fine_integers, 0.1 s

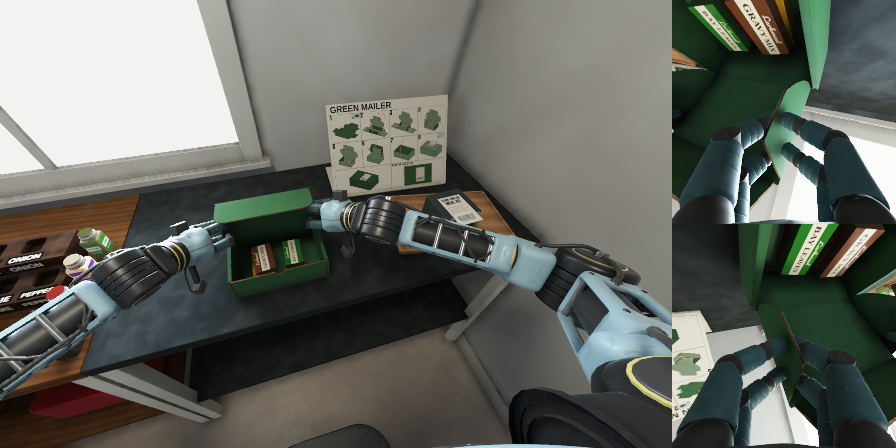R 578 -86 172, 76 43 -49, -34 90 26, 0, tips 18 -4 128, 19 8 131, -19 8 132, -19 -4 129. L 573 130 171, 78 -39 -49, 30 92 -26, 0, tips 19 3 129, 19 -10 131, -19 -9 131, -19 4 129. Base. Head -15 47. Camera 131 -20 611, 66 -18 -73, -26 -97 0
57837,-8625,17231,-2262,21108,4939,0,1827,-385,12797,1857,830,13097,-1857,790,13183,-1857,-449,12946,57265,13031,17104,1690,21121,-4636,0,1853,264,12860,1857,-964,13128,-1857,-861,13142,-1857,379,12869,0,0,0,-2609,8202

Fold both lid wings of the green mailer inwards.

55977,-8178,15778,-2153,18727,4614,28,1827,1315,11897,1857,-2770,10297,-1857,-2926,10271,-1857,2800,10494,55340,12489,15649,1627,18743,-4297,0,1848,-1639,11759,1857,2645,10426,-1857,2773,10413,-1857,-2491,10807,-6,1,0,-2604,8202
